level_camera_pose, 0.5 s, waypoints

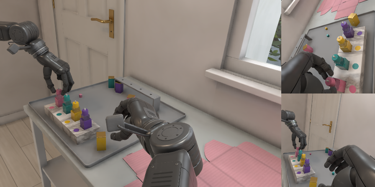R -40 314 461, -54 70 47, 10 -50 86, 36, tips 15 21 124, 21 72 125, 4 72 125, -12 73 122, -28 75 109. L -277 377 758, -1 100 0, -99 -1 12, 23, tips 14 -28 124, 24 -66 125, 6 -66 125, -10 -40 62, -22 -40 55. Base. Camera 472, 2 44 90, 100 -5 0
R490578365446570547510450586036t500500500i500500500m500500500r500500500l500500500 L431594439499600500401499512023t500500500i500500500m500500500r500500500l500500500 B500500500

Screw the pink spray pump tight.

R490578365446570547510450586037 L431594440499600500433500425024t501501500m500499501r500500504l500500504
